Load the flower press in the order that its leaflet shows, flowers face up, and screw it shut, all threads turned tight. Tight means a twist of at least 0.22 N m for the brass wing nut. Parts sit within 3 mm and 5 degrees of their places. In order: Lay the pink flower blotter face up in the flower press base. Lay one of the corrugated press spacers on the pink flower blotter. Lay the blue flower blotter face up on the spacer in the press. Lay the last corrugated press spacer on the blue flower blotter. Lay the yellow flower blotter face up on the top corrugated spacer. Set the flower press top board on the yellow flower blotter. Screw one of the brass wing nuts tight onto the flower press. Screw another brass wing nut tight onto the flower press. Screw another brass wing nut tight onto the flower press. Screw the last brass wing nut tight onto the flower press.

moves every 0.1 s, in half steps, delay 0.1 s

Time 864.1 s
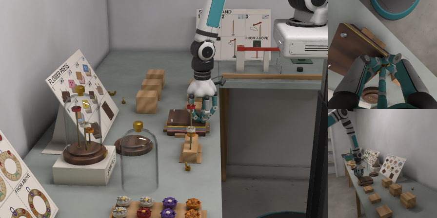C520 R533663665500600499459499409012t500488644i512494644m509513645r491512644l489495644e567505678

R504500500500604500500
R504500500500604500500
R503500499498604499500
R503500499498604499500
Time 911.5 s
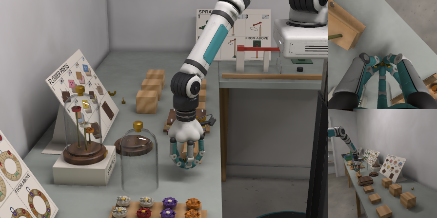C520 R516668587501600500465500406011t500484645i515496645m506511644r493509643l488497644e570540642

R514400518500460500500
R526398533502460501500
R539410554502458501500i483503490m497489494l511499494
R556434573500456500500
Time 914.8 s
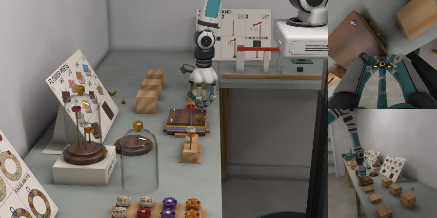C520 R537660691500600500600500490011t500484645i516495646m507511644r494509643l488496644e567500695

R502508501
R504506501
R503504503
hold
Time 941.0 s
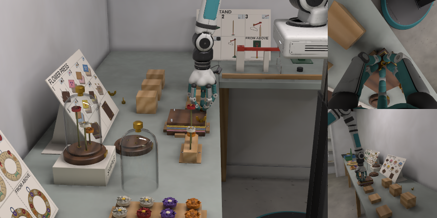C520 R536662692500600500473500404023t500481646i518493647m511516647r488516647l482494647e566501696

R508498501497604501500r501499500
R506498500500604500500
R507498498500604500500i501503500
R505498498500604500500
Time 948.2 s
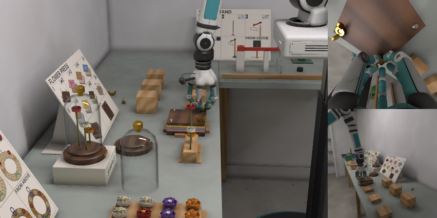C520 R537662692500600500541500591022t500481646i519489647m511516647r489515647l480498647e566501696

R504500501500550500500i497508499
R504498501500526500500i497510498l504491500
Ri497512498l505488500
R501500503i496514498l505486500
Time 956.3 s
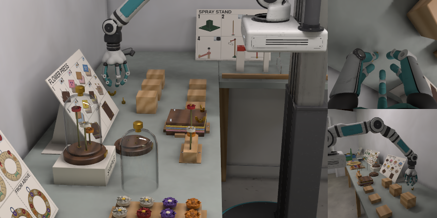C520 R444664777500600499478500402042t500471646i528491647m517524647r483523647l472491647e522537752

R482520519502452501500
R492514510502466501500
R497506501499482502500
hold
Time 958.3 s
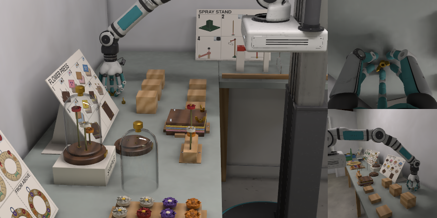C520 R441677780500600500510500401042t500471646i527491647m517524647r483523647l472491647e520555754

Rt500508500i491503500m495493500r505493500l508502500
Rt500510500i489503500m494491500r506491500l510503500
Rt500511500i489504500m493491500r507491500l511504500
Rt500505500i494502499m496495499r503495499l506502499
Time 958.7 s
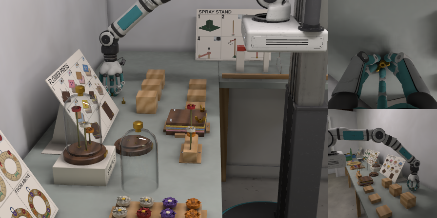C520 R441676780500600500510500401023t500481647i518494647m512516647r488516647l481493647e520555754

Rt500505500i495502499m499499499r501499499l506502499
Rt500501499i495502497m497496497r503496497l504502497
Rt500505497i490504495m493491495r507491495l509504495
Rt500508495i485506491m489486491r511485491l514506491
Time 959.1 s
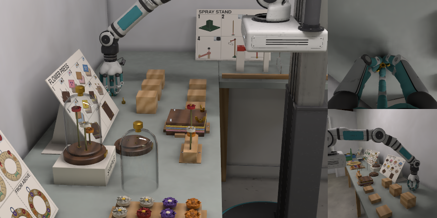C520 R441677780500600500510500401016t500486646i513495646m510514647r490514647l486494646e520555754

Rt500510494i483507489m488484489r512484489l516507490
Rl515508490
R502496501502498501500
R502488501502490501500t500505497i490504494m492491493r509489492l509507494
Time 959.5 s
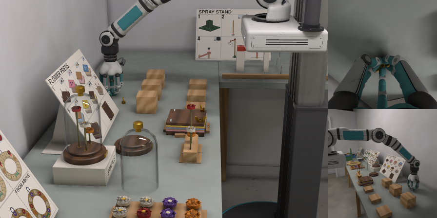C520 R441677780500600500510500401012t500488645i511495646m509511646r491513647l488494645e520555754

R503474499500480500500
R505456498500474500500
R507440492500472500500m491490493
R519432469500468500500
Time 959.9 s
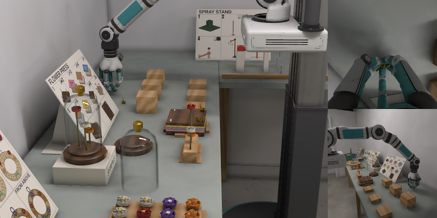C520 R441670779499600500526500403013t500488645i511495646m509512646r491513647l488494645e521549754

R532432444500466500500
R546442424501466498500
R555456407501464498500i489505493r509487491l510508493
R560468401498462499500t500506497m490489492
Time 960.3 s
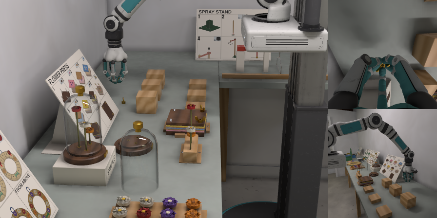C520 R449657766500600501550501413013t500488645i511495646m509512646r491513647l488494645e524530748

R560476399498460499500t500508496i487506492m489487491r511485490l512509492
R560482399501458498500t500509494i485506490m488486489r512484488l514509490
R560486399501458498500
R560490399498458499500t500508495
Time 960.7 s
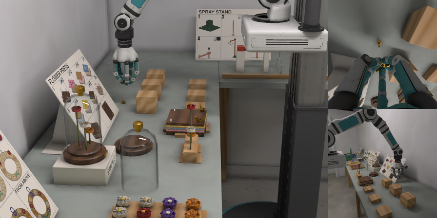C520 R462652743500600501574501433012t500488644i511495645m509511646r490513647l488494645e529514737

R561492397498458499500
R563492398498458499500
R562492400498460499500l513510491
R560492399500460500500
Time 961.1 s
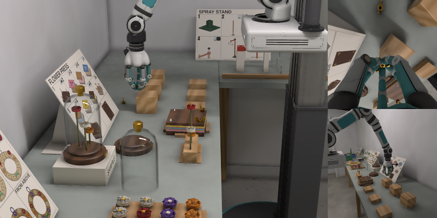C520 R475651720500600500592500460012t500488644i511495645m509511646r490513647l488494645e534506725

R560492399500460500500
R562492400498460499500
R560492399498462499500
R560492399498464499500
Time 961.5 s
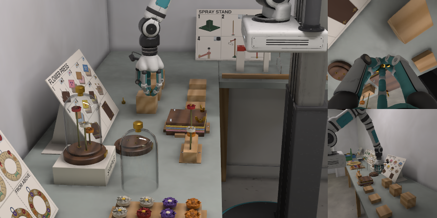C520 R488649697499600501599501490012t500488644i511495645m509511646r490513647l488494645e540500712

R560492399498464499500
R557494408499466497500
R550498419498468499500
R540510436498472499500i486505491m487486489r513483487l513511491
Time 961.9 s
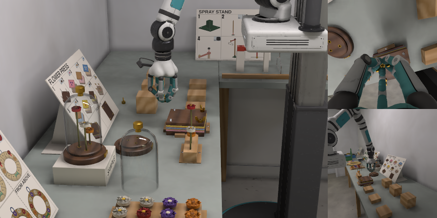C520 R500648676500600501599500517012t500488644i511495645m509511646r490513647l488494645e547498700

R530520456500476500500
R515522478500484500500
R507520494498490499500
R501510503
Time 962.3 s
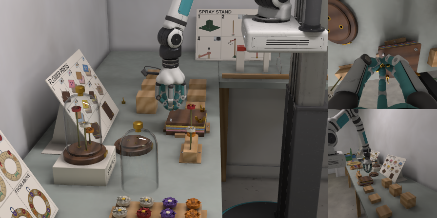C520 R506653667500600501595500532012t500488644i511495645m509511646r491513647l488494645e548500693

hold
hold
hold
R502512505
R502526507
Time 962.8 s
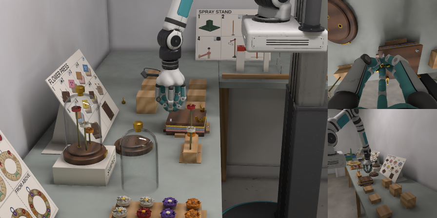C520 R505654667500600500594500533012t500488644i511495645m509511646r491513647l488494645e547501692

R500532504
R501528503
R504520501i486504491l512512491
R504512501
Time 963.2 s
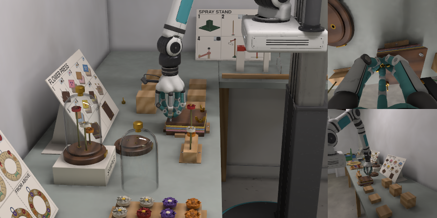C520 R505660668500600500594500533012t500488644i511495645m509511646r491513647l488494645e544506691

R502506501
R501504503
Ri487504492m486487488r512482487
R501504503
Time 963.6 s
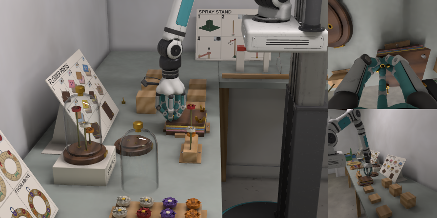C520 R505662668500600500594500533012t500489644i510495645m509511646r491513647l488494645e543507690

hold
Rm487487489
hold
R500504504
Rr513482486
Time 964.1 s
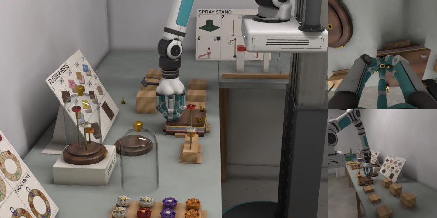C520 R505662668500600500594500533012t500489644i510495645m509512646r490513647l488494645e543507690

R499506502i488504493
R500500500i486506491
R503500499r512482487
R503500497
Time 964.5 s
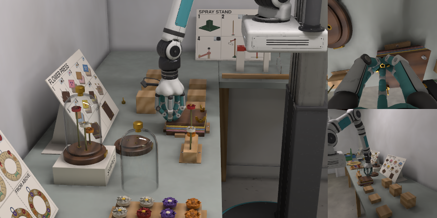C520 R505663668500600500594500533012t500488644i511495645m509511646r491513646l488494645e542508690

R505500498
R508500501
hold
R507500505
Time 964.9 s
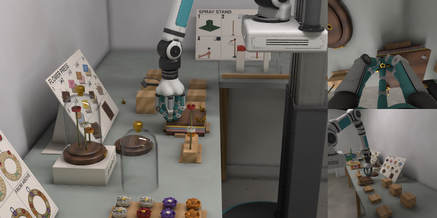C520 R505663668500600500594500533012t500488644i511495645m509511646r491513646l488494645e543508690

R505500508
R503500508
R502500507
R500500504
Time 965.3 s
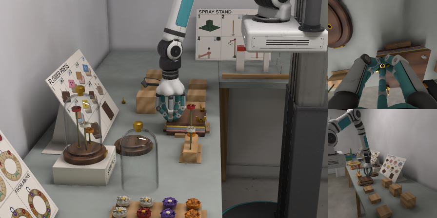C520 R505663668500600500594500533012t500488644i510495645m509511646r491513646l488494645e543508690

R501500503i486506490m487488490r511482487l512512491
R504500501
hold
R504498501
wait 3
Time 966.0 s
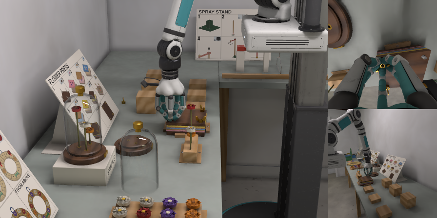C520 R505663668500600500594500533012t500488644i511495645m509511646r491513646l488494645e543508690

R504502501
R504504501499506502500
R503504503499544502500
R503502503500584500500
R503502503500602500500
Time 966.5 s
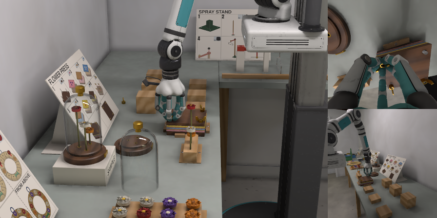C520 R505663668500600500599500511012t500488644i510495645m509511646r491513646l488494645e543508690

R503504503500606500500
R505502504500606500500t500509495i485506490m488488491r510481487l511512492
R505502504500606500500
R504502501500606500500
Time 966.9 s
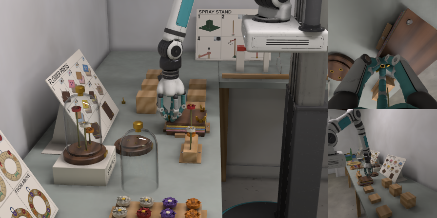C520 R506663668500600500578500437012t500488644i510495645m509511646r491513646l488494645e543508690

R506502502500606500500
R504502501500606500500
R504502501500606500500
R504502501500606500500t500508495i485507490m487489490r509481487
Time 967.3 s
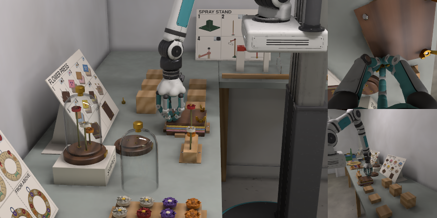C520 R506663668500600500510500400012t500488645i510494645m509511646r491513646l488494645e543507690

R504502501500606500500t500509495l511511492
R504502501500606500500
R504502501498608499500t500508495m487489491
R502502501498608499500
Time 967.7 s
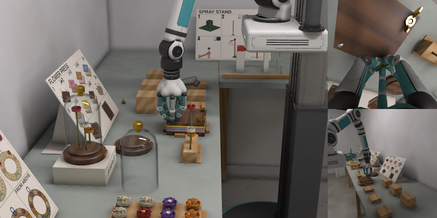C520 R506663668500600500436500424012t500488644i510495645m509511646r491513646l488494645e543507690

R502502501500606500500
R502502501500606500500
R502502501500606500500
R502502501498606499500
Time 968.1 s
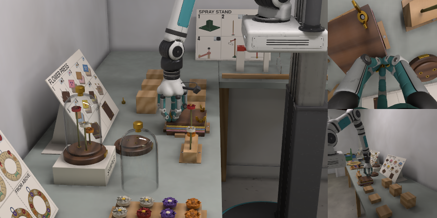C520 R506663667500600500400500493012t500488644i510495645m509512646r491513646l488494645e543507690

R502500501498606499500
R501500503500606500500
R501502503500606500500
R501500503498606499500
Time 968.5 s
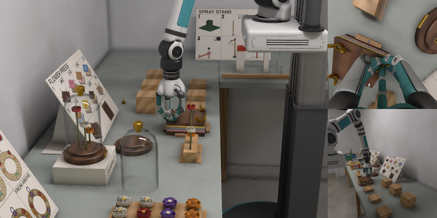C520 R506663667500600500425499567012t500488644i510495645m509512646r491513646l488494645e543508690

R501500503498606499500
R501500503500606500500
R501500503500606500500
R501500503498606499500
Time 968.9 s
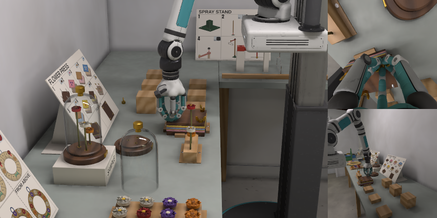C520 R506663667500600500496500600012t500488644i511495645m509512646r491513646l488494645e543508690

R503500503497606501500
R503500503499604502500
R503500503500576500500
R503500503500534500500
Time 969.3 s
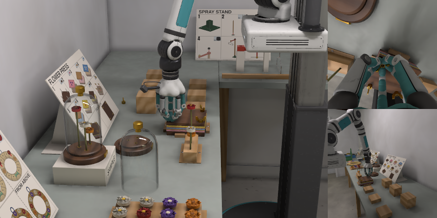C520 R505663667500600500567500575012t500488644i511495645m509512646r491513646l488494645e543508690

R504500501500508500500
hold
Rm489489491r509482488l511510493
Rt500504498i493503495m495494496r504491495l505506497
Rt500499500i500500501m499500500r500499500l500501500
R503500499i501500500m500501500r500501500l499500500
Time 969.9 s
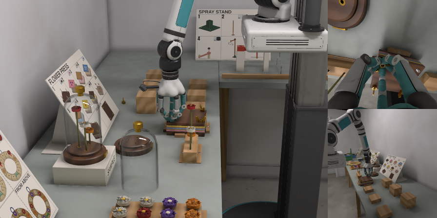C520 R505663667500600500573500569013t500488645i511494645m509512646r491513646l488494646e543508690

hold
R502490501t500499499i500500499m500501499r499500499l499500499
R502474501i501500500r499500500l498500500
R504466501500472500500t500499500i501500499m500501499r498501499l498500500
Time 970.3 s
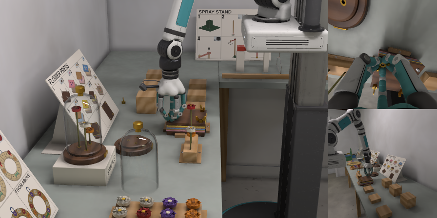C520 R505662667500600500573500569017t500486644i513494646m511514647r490515646l486493645e543507690

R507468505500430500500r499501500l498500500
R506480507500404500500
R504490506500396500500
R501496503500396500500t500498501i503500501l498501500
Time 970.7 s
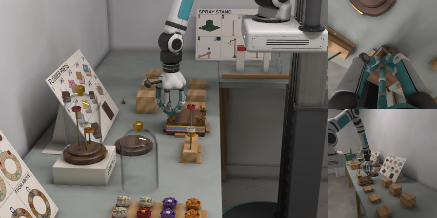C520 R506657668500600500526500596019t500485645i514494645m511514646r489515646l485493645e546503692

R502498501500396500500t500497502i504500502m501501501l498501501
R502498501500396500500i504500501l498501501
R502498501500396500500t500498501
R501498503500396500500t500498500
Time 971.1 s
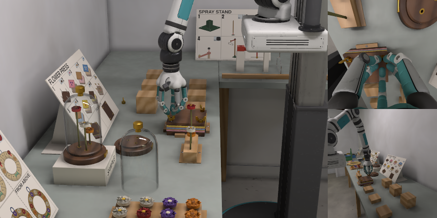C520 R506656668500600500450500586021t500482646i517494646m511515647r489515646l482494646e546503692

R501498503500396500500
R501498503500396500500t500499500
R502498501500396500500
R502498501500396500500
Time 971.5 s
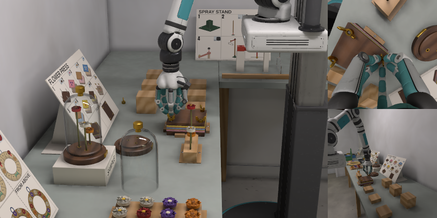C520 R506656668500600500403500525022t500481646i518494646m511515647r489515646l482494646e546503692

R502498501500396500500
R503498503500396500500
R503498503500396500500
R502498501499396502500
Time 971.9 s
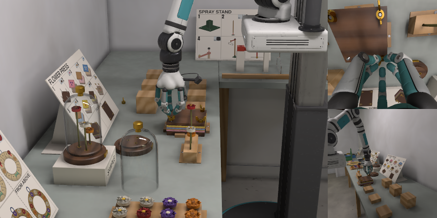C520 R506656668500600500415500448022t500481646i518494646m511515647r489515646l482494646e546503692

R502498501499394502500
R502498501500394500500
R501498503500396500500
R503498503502396501500
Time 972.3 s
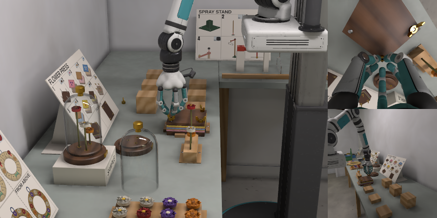C520 R506656668500600500478500402022t500481646i518494646m511515647r489515646l482494646e546503692

R502498501502396501500
R501498498500396500500
R501498498500396500500
R501498496500396500500
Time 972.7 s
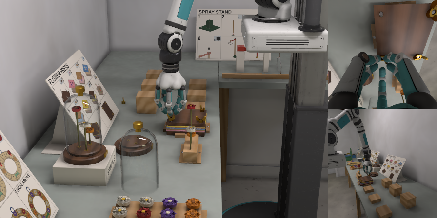C520 R506656667500600500554500416022t500481646i518494646m511515647r489515646l482494646e546503692

R501500496500406500500
R503502497499426502500
R504510500499450502500
R504522501500476500500
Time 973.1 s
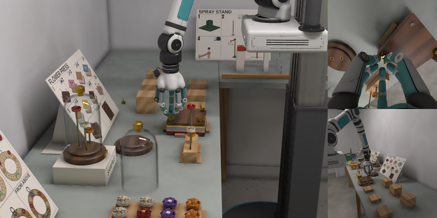C520 R506657666500600500594500465022t500481646i518494646m511515647r489515646l482494646e546503691

R504522501
R503512503
R501502503
hold
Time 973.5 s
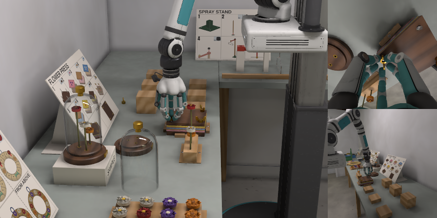C520 R506661666500600500596500470023t500481646i518494646m511515647r488516647l482494646e544506690

Rr501500500
R502498501500520500500
R500498500500562500500r502500500
R497498501500594500500r501500500
R497498503500602500500
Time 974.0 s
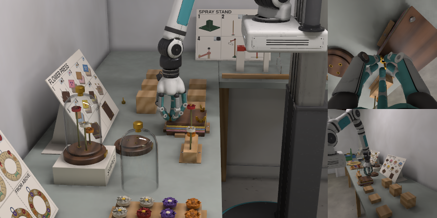C520 R506661666500600500582500442023t500481646i518494646m512515647r489516647l482494646e544507690

R498498506500604500500
R498498506499604502500m499500500
R500498506499604502500
R502498507498604499500
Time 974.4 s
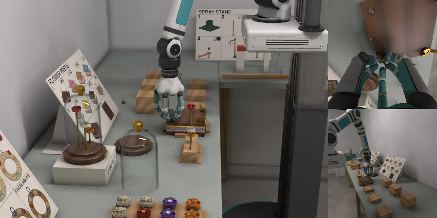C520 R505661667500600500517500401023t500481646i518494646m512515647r489516647l482494646e544507690

R502498507498604499500m498500499
R503498508500606500500m499500500
R504498506500604500500t500500501
R504498506500604500500
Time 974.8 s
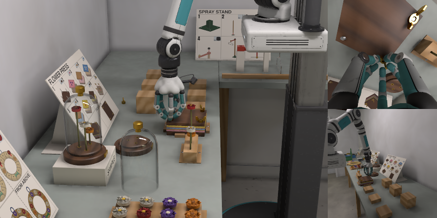C520 R504661668500600500441500419023t500481646i518494646m511516647r489516647l482494646e543507691

R506498507500604500500
R507498505498604499500
R507498503498604499500m500500499
R507498503500606500500t500499500
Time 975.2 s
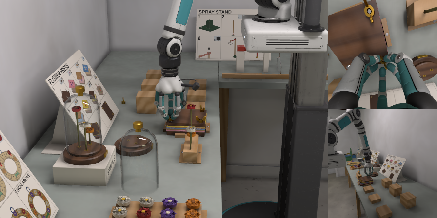C520 R505661669500600500401500485022t500481647i518494646m511516647r489516647l482494646e543506691

R508498501500604500500
R508498501500604500500
R506498500500604500500
R507498498499604502500m499499500
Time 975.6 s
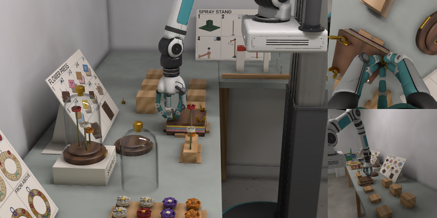C520 R506661669500600500420500560023t500481647i518494646m512516647r489516647l482494646e544506691

R507498498499604502500t500499500
R505498498498604499500
R503500497498606499500t500499500
R503500497500590500500m498499499
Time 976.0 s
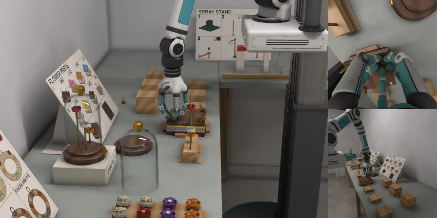C520 R507661668500600500487500599024t500481647i518494646m513516647r489516647l482494646e544506691

R503498499500546500500m498499499
R502498501500512500500
Rm497499499
hold
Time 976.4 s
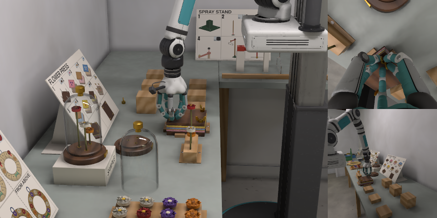C520 R507661668500600500518500598024t500480647i518494646m512516647r489516647l482494646e544506690

R503494503499494502500m497498499
R504482506500476500500
R502474505500452500500
R497478503500424500500
